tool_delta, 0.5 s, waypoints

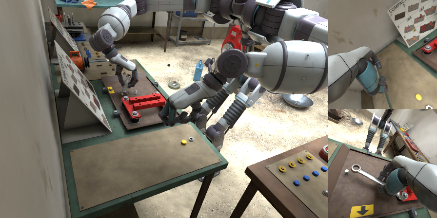R -136 544 987, 0 100 0, 100 0 4, 14, tips 22 41 153, 34 76 154, 9 76 154. L 101 433 540, -1 100 0, 93 0 37, 16, tips 24 -33 133, 26 -84 135, 9 -54 93. Base. Camera 608, 7 57 82, 99 -12 0

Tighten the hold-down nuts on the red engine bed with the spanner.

R492503503499502500486t503521493i498489496m499491496 L500500500500500500499t500500500i500500500m500500499
